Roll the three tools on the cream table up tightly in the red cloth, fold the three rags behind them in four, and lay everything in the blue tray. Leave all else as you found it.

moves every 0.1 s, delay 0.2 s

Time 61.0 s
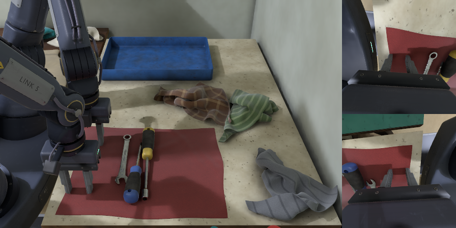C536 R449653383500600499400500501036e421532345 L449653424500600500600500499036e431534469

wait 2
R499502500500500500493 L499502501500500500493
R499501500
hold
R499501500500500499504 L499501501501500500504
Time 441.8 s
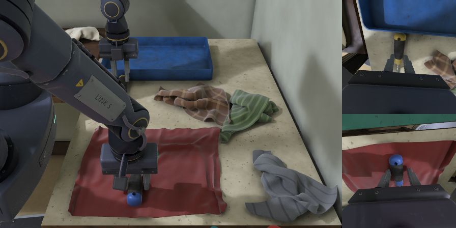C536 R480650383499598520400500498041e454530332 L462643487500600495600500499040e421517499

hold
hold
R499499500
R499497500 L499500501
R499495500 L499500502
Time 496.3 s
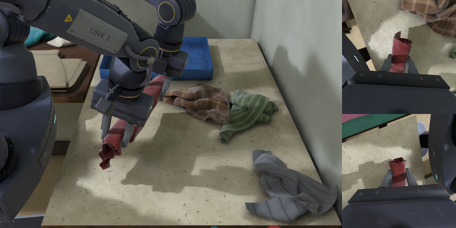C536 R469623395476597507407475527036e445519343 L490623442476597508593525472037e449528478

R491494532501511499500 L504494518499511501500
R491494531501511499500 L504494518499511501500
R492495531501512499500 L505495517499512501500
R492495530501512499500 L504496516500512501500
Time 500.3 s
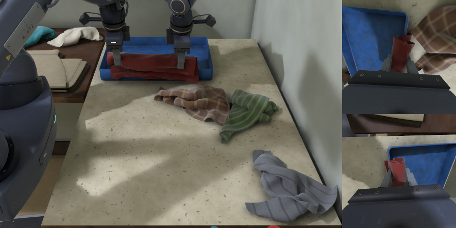C536 R457637511498597525495475597035e440547428 L508637506499597525504525403037e444538507

R502500508 L497502510
R501499505 L497501506
L497500503
hold
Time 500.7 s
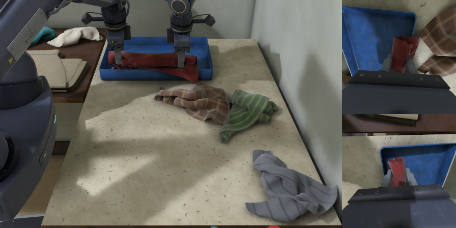C536 R457638516498597525496475597035e439551431 L509638511500597525503525403037e444539508

hold
hold
hold
hold
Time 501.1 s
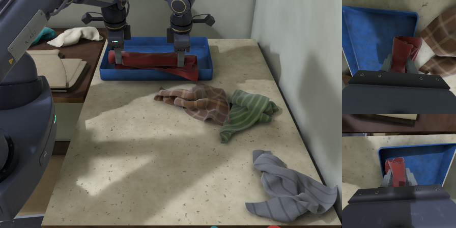C536 R457638516498597525496475597035e439551431 L508638511499597525504525403037e444539508

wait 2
R502499499 L497500501
R502500499 L497501501
R501502500 L497502503
R501502501 L497504504
R501503501 L497505505
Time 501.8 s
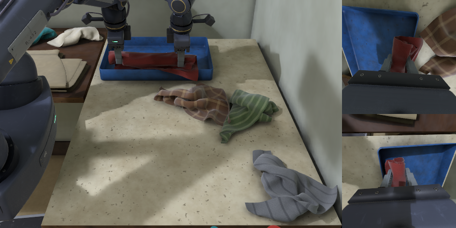C536 R457639517498597525495475597035e439552431 L509639512500597525504525403037e444539508

R501505502 L496507505
R501506502 L496509506
R501505502 L497506506
R501504502 L497504505
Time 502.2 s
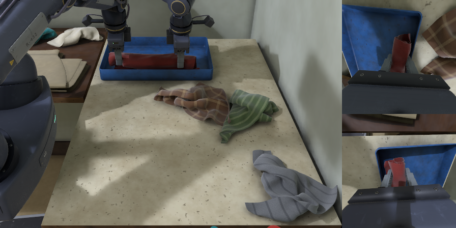C536 R457641518498597525495475597035e439554433 L508641513499597525504525403037e444540509

R501505502 L497505505
R502506502 L497505505
R502505502 L497505505
R502506501 L497506505
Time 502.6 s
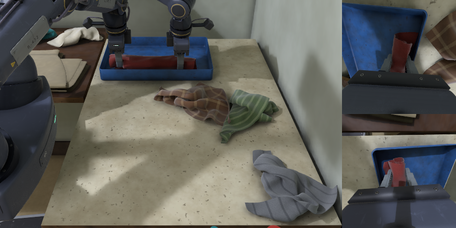C536 R457643520498597525495475597035e439557434 L508644515499597525504525403037e445542510

R502505501 L497506505
R502505502 L497506504
R502505501 L497505504
R502505501 L497505504
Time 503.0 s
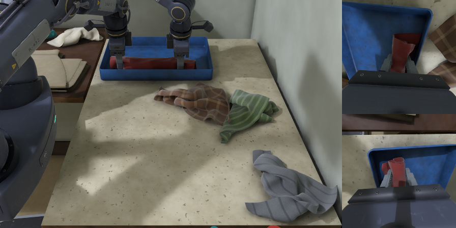C536 R457646521498597525495475597035e438560436 L508646517499597525504525403037e446543511

R502504501 L497504504
hold
R502501499 L496501502
hold
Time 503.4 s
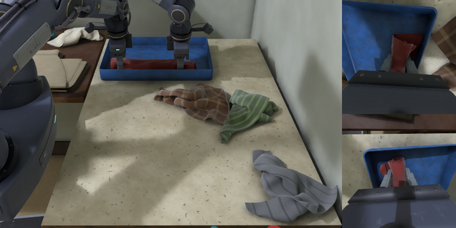C536 R457648522498597525495475597035e438562437 L508648518499597525504525403037e446544511

hold
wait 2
R502500498499501499500 L497501501
R502501498 L497502501501500501500
L496503502
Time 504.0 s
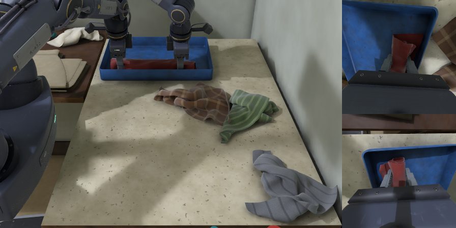C536 R457648522498597525495475597035e438563437 L508648518500597525504525403037e446544511

R501502497
L496504502
R501499498 L498498499
hold
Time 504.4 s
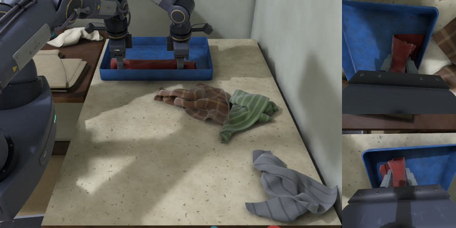C536 R457649522499597525495475597035e438563437 L508648518500597525504525403037e446544511

hold
hold
hold
hold
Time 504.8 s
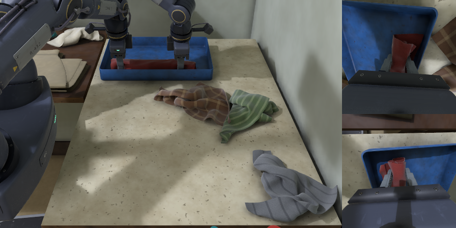C536 R457649522499597525496475597035e438563437 L508648518499597525504525403037e446544511

R501499498500500499515 L496500501501500501514
R502499498500500499513 L496500501501500501511
L496500501
hold
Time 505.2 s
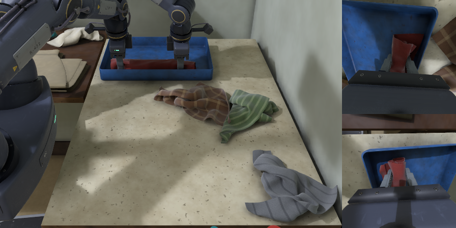C536 R457649522499597525495475597035e438563437 L508648518499597525504526403037e446544511

R500499498
L499499500
hold
L499500500
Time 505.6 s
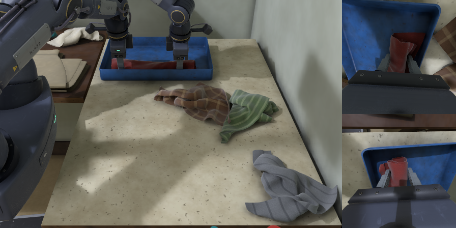C536 R458648522500597525495475597048e438563437 L508648519499597526504526403048e446544511

R499500499
L499500500
hold
hold
hold
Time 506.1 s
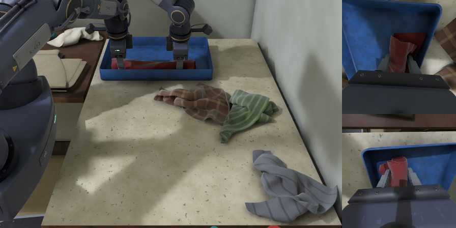C536 R458649522500597525495475597048e438563437 L508648519498597526504526403048e446544511

hold
hold
hold
R499499497 L500499498
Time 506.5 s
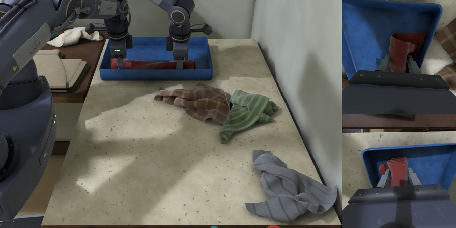C536 R458649522500597525495475597048e438563437 L508648519498597526504526403048e446544511

hold
hold
hold
hold
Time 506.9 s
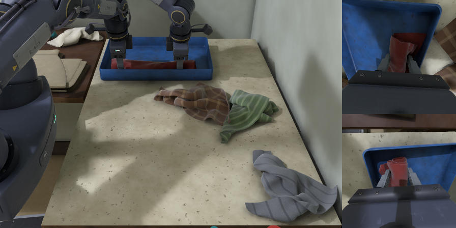C536 R458649522500597525495475597048e438563437 L508648519498597526504526403048e446544511

hold
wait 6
R499499499500500500507 L499499499500500500507
hold
hold
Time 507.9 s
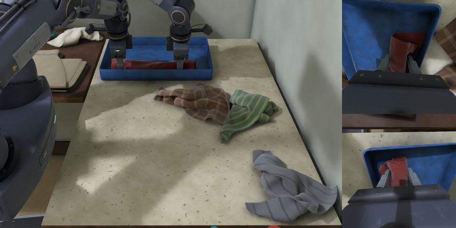C536 R458649522500597525495475597048e438563437 L508648519498597526504526403048e446544511

hold
hold
hold
L500499500
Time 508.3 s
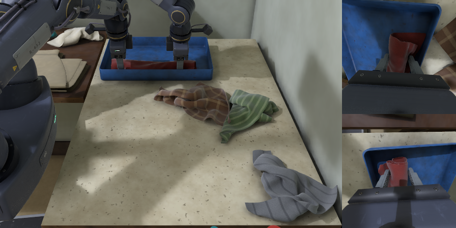C536 R458649522500597524495476597055e438563437 L508648519498597526504526403055e446544511

R500499500
L499498501
R499498500 L499497501
R499495499 L499495500
R499492498 L500492498
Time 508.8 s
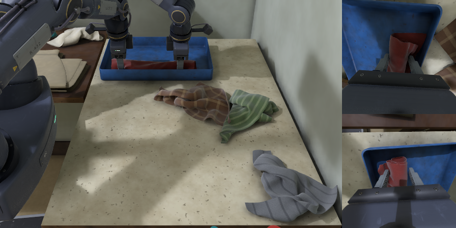C536 R458649522500597524495476597055e438563437 L508648519498597526504526403055e446544511

R499490497 L499489497
R499488496 L499488497
R499487497 L499487498
R499486498 L500487498
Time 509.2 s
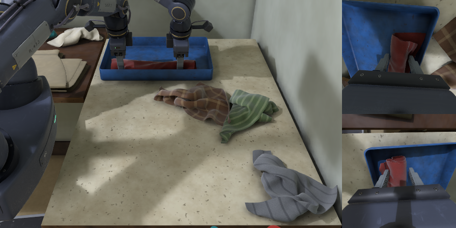C536 R458645521500597524495476597055e438561436 L508645519498597526504526403055e445542511

R499487499 L500486499
R499486499 L499486500
R499487500 L499487500
R499488500 L499488500
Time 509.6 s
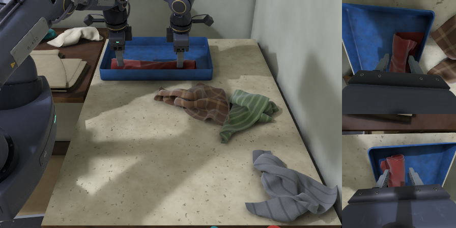C536 R458640521500597525495476597055e437558435 L508639519498597526504526403055e443540510

R499490500 L499490500
R500493499 L499493500
R499496499 L499496500
hold
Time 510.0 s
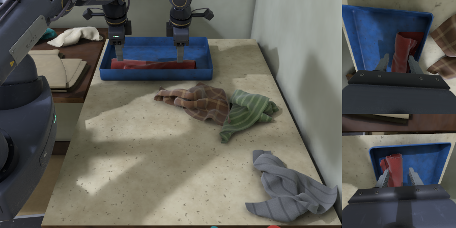C536 R458636522500597524495476597055e437556435 L508636519498597526504526403055e442538510

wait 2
R500499500501500500495 L499499500500500500495
R500499501 L499499502
R501499504501500500500 L499499505
R501500506502500500500 L498499507500500499500
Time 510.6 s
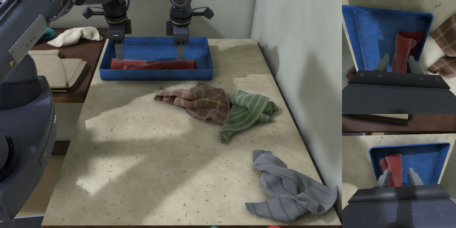C536 R458636522500597525495475597055e437556435 L508636519498597526504526403055e442538510

R502500508503500499495 L497500509500500499495
R502500509503500499500 L497500511500499499500
R502499511503500499495 L498500512500499499495
R502500511503500500500 L498500512
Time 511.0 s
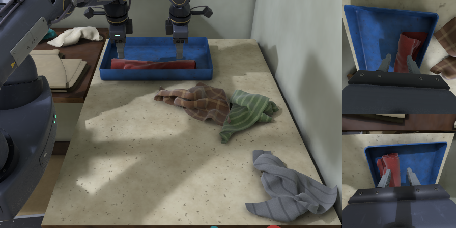C536 R459636525500596528495472596045e437559436 L507636523499597525504525403045e440539512

R502501510503501500495 L498501511500500499495
R503503509 L498503511
R502506508502500500495 L497506510500500499495
R501509507 L498508508
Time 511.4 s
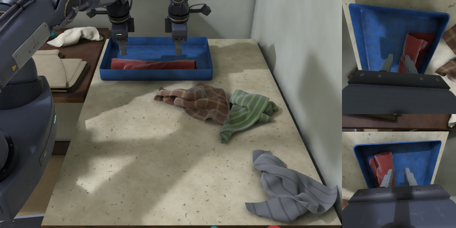C536 R460637530500595531496469595035e436565438 L507637528500597525505525403035e439539514

R501511506501500500495 L498511506500500500495
R500512505 L499512505
R500513503500500500495 L498513503500500500495
R500513502 L499513501
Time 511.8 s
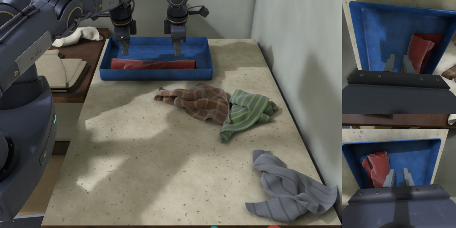C536 R461641533500595532496468595025e436574441 L506641532500597525505525403025e440542515

R499513500500500499495 L499513500500500500495
R499513499 L499512500
R499512497501500500495 L499511499500500500495
R500510496 L499510497
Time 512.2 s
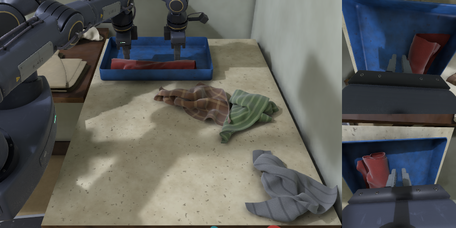C536 R461646534501595532496468595015e435580442 L506647533500597525505525403015e442545516

R499507492500500500497 L500507493500500500497
R499503489 L499503489
R499500487500500500497 L499501488500500499497
R499499487 L499499489
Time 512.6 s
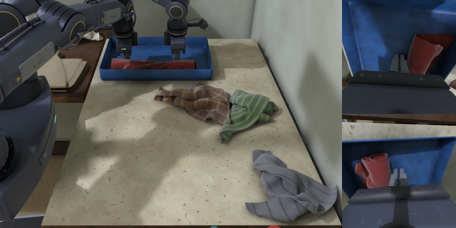C536 R461651533500595532496468595004e437576441 L506651531500597524505524403003e443546516

R499499490 L499499491
R500499493 L500499494
L500499497
hold
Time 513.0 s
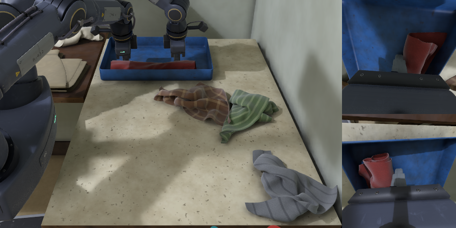C536 R461651529500595532496468595000e439569439 L506651527501597524505524403000e444545515

R499499499
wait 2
L499499498
R499499498 L499499497
R499499497 L499499496
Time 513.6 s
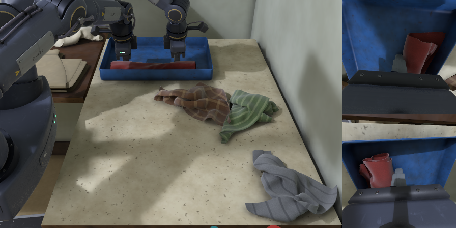C536 R461651528500595532496468595000e439569438 L506651527501597524505524403000e444545515

hold
R499499497 L499499496
R499499497 L499499496
R499499496 L499499496
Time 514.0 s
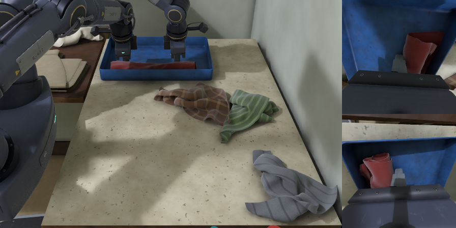C536 R461651528500595532496468595000e439568438 L506651526501597524506524403000e444545514

L499499497
R499500497 L499499496
R499500497 L499499496501500501500
R499499496 L500499496
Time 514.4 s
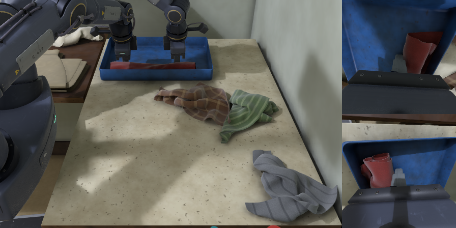C536 R461651527500595532496468595000e439567438 L506651525501597524505524403000e444545514

L500499496
R499499497 L499499496
R499499497 L499499496
R499499496 L499499496
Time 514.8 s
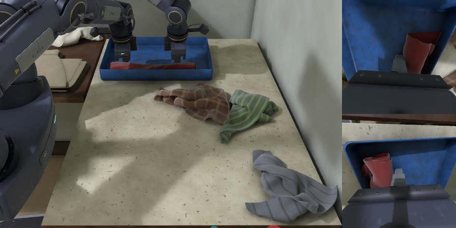C536 R461651526500595532496468595000e440566437 L506651524500597525505525403000e445545513

L499499496
R499500497
L499499498
R499499498501500499500
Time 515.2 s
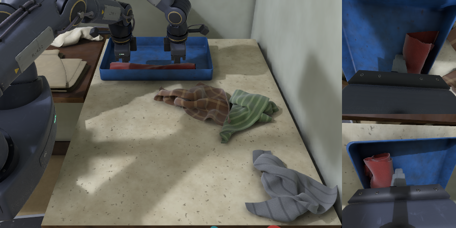C536 R461651525500595532496468595000e440565437 L506651523500597525505525403000e445545512

hold
hold
hold
R499499500500500500512 L500498500500500500514
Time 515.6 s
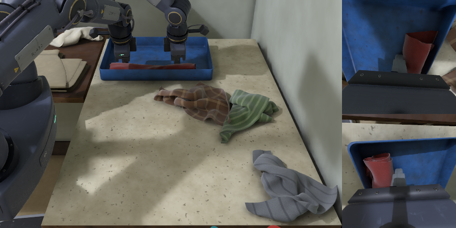C536 R461651525501594533496467594000e440564436 L506651522500597525505525403000e445545512

R499498501 L500497500500500500512
R499494501 L499493502
R499488501499500501500 L499488503500500499500
R499480500 L499480502
R499473499 L500474500
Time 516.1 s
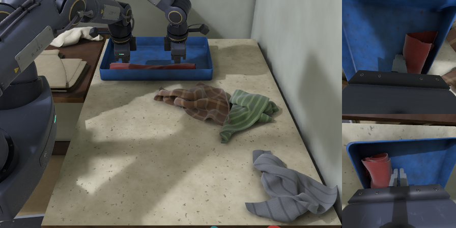C536 R461650526501595533496467594012e439564437 L506649523500597525505525403003e444543513

R500469495 L501469497499499500500
R501468490 L502467494
R503471483499500500500 L503470488499498500500
R504475478498500500500 L505473481499497499500
